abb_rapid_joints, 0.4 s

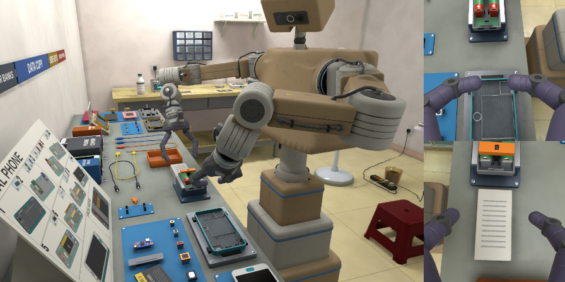R joints 83 26 -81 89 -64 8 153, 426 -46 73, 0 57 -82, 100 1 0, 81, tips 0 -49 146, 0 49 146. L joints 83 57 -76 91 -72 30 129, 412 252 110, 0 -67 -74, -100 0 0, 26, tips 0 22 130, 0 -21 131. Torso joints 478. Base. Camera 630 909 460, -30 -90 -32, -95 31 0
T_ROB_R: MoveAbsJ [82.6,25.5,-80.6,89.0,-64.2,8.2,152.5], vmax, fine, tool0;
T_ROB_R: g_MoveTo 81.0;
T_ROB_R: Set_thumb [0.0,-48.9,145.8];
T_ROB_R: Set_index [0.0,48.7,146.4];
T_ROB_L: MoveAbsJ [82.6,57.5,-75.9,90.7,-71.8,29.9,128.8], vmax, fine, tool0;
T_ROB_L: g_MoveTo 26.2;
T_ROB_L: Set_thumb [0.0,21.8,129.9];
T_ROB_L: Set_index [0.0,-21.0,130.9];
Set_torso [478.5];
Set_base [0.0,0.0,0.0];

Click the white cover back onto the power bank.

T_ROB_R: MoveAbsJ [81.0,27.1,-81.1,89.2,-63.4,7.6,150.8], vmax, fine, tool0;
T_ROB_R: g_MoveTo 80.9;
T_ROB_R: Set_index [0.0,48.9,146.5];
T_ROB_L: g_MoveTo 26.3;
T_ROB_L: Set_index [0.0,-21.9,131.0];
Set_base [0.0,0.1,0.0];
